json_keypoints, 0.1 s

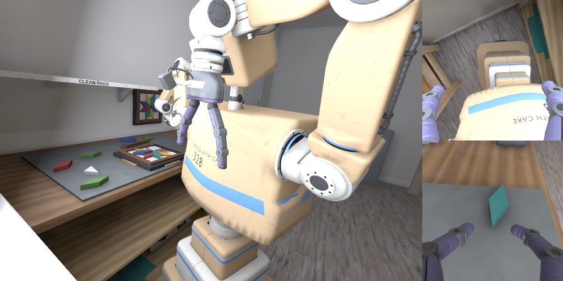R -189 -582 849, -71 -26 -66, -35 94 1, 49, tips 0 -33 146, 0 32 147. L 228 97 1032, 0 0 -100, -1 -100 0, 126, tips 0 75 146, 0 -74 147. Base. Camera 449 401 1145, -62 -75 -24, -78 61 11
{"right": {"points": [-104.6, -550.2, 928.2, -177.3, -613.8, 849.0, -201.6, -549.3, 849.6], "thumb": [0.0, -33.2, 145.7], "index": [0.0, 32.3, 146.9]}, "left": {"points": [228.1, 97.1, 1152.1, 227.0, 24.0, 1032.1, 228.3, 170.1, 1032.0], "thumb": [0.0, 74.6, 146.0], "index": [0.0, -74.0, 146.6]}, "base": [0.0, 0.0, 0.000]}

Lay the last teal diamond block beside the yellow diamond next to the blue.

{"right": {"points": [-152.8, -543.1, 911.7, -225.2, -621.7, 847.1, -258.3, -561.1, 847.4], "thumb": [0.0, -33.3, 145.7], "index": [0.0, 32.2, 146.9]}, "left": {"points": [227.3, 96.6, 1152.3, 226.5, 23.5, 1032.3, 227.7, 169.6, 1032.3]}, "base": [-0.1, 0.0, 0.000]}
